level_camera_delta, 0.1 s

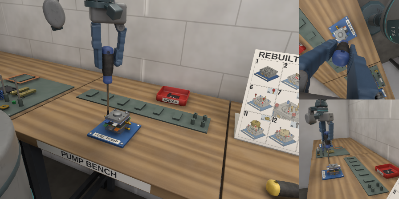R -117 147 512, -1 100 1, -93 -1 -36, 31. Base. Camera 372, 3 43 90, 100 -7 0

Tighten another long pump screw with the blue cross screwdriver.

R508500496500437499492 B500500500
